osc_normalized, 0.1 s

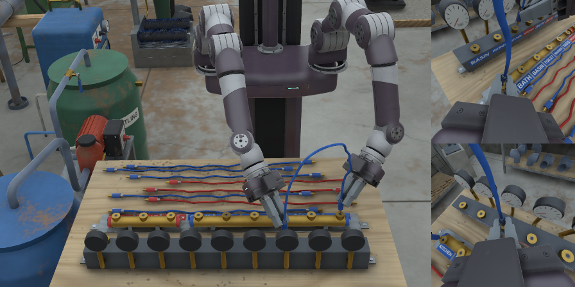R 695 21 122, 65 44 -62, 59 -81 4, 12. L 580 194 93, 55 -55 -63, -72 -70 -2, 12. Base. Camera 1736 -16 1084, -82 -9 -57, -7 100 -5

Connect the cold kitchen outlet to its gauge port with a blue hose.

[0.009, 0.010, -0.014, 0.027, 0.002, -0.014, 1.00, -0.019, 0.004, -0.014, -0.015, -0.012, -0.014, 1.00, 0.000, 0.000, 0.000]
